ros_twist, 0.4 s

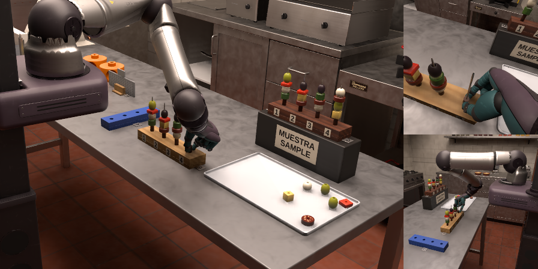R 409 -45 48, -8 44 -89, 99 11 -4, 2, tips 16 34 124, 17 55 126, 6 45 62, -10 43 56, -22 42 51. Base. Camera -319 -1090 657, 54 74 -41, 82 -57 5

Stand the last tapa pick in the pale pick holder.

twist: {linear: {x: 0.004, y: -0.022, z: 0.013}, angular: {x: 0.00, y: 0.00, z: 0.00}}
gripper: {position: 0.003}
thumb: {thumb_x: -0.002, thumb_y: -0.026, thumb_z: 0.005}
index: {index_x: -0.004, index_y: 0.028, index_z: 0.008}
middle: {middle_x: 0.000, middle_y: 0.000, middle_z: 0.000}
ring: {ring_x: 0.000, ring_y: 0.000, ring_z: 0.000}
little: {little_x: 0.000, little_y: 0.000, little_z: 0.000}
cmd_vel: {linear: {x: 0.000, y: 0.000}, angular: {z: 0.000}}
